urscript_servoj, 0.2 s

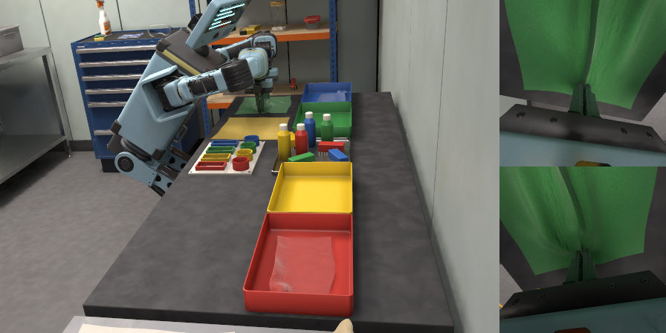R joints 145 29 -93 121 -75 87 3, 414 -77 14, 1 0 -100, 100 -2 1, 4. L joints 140 36 -88 124 103 -93 -3, 416 120 14, 1 1 -100, -100 2 -1, 3. Torso joints 225. Base. Camera 711 -2056 618, -17 90 -39, 99 15 -8
servoj([2.5269, 0.5005, -1.6176, 2.1086, -1.3132, 1.5181, 0.0474]) # right
rq_move(247) # right
servoj([2.4436, 0.6290, -1.5326, 2.1615, 1.7975, -1.6179, -0.0534]) # left
rq_move(249) # left
set_torso([0.225])
set_base([0.000, 0.000, 0.0000])

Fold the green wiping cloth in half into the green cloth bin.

servoj([2.5370, 0.4992, -1.6071, 2.1036, -1.2959, 1.5316, 0.0443]) # right
rq_move(242) # right
servoj([2.4529, 0.6283, -1.5213, 2.1570, 1.8145, -1.6284, -0.0554]) # left
rq_move(244) # left
set_base([0.000, 0.000, -0.0001])
